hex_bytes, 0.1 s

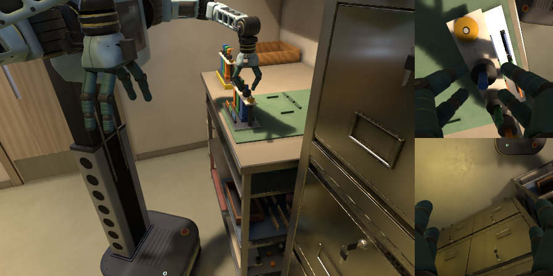R -173 193 440, 0 100 0, 31 0 95, 112, tips 19 -66 131, 19 66 131, -19 66 131, -19 -66 131. L 139 368 993, 0 100 0, -98 0 22, 36, tips 18 26 131, 19 -26 131, -19 -27 131, -19 25 131. Base. Camera 1402, -3 52 85, 100 6 0

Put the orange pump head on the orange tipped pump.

8008008008008008000008008008008008008008008008008008008007A47FB7C0804802679B2F800800800800800800800800800800800800800800800
